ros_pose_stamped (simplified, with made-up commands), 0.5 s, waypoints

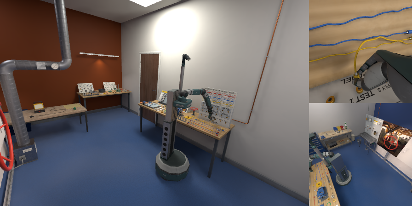R 456 537 872, 73 40 -56, -61 1 -79, 4, tips 15 34 124, 16 60 125, 7 45 62. Base. Camera 627 -1735 1711, -49 82 -28, 85 53 5
pose: {position: {x: 0.4563, y: 0.5368, z: 0.8719}, orientation: {x: -0.680, y: 0.562, z: -0.176, w: 0.436}}
gripper: {position: 0.0037}
thumb: {thumb_x: 0.0154, thumb_y: 0.0341, thumb_z: 0.1238}
index: {index_x: 0.0155, index_y: 0.0603, index_z: 0.1252}
middle: {middle_x: 0.0066, middle_y: 0.0453, middle_z: 0.0625}
base: {forward: 0.0000, left: 0.0000, turn_left: 0.000}

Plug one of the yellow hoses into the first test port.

pose: {position: {x: 0.4592, y: 0.5484, z: 0.8713}, orientation: {x: -0.684, y: 0.558, z: -0.174, w: 0.437}}
gripper: {position: 0.0000}
thumb: {thumb_x: 0.0163, thumb_y: 0.0423, thumb_z: 0.1219}
index: {index_x: 0.0167, index_y: 0.0522, index_z: 0.1228}
middle: {middle_x: 0.0066, middle_y: 0.0454, middle_z: 0.0622}
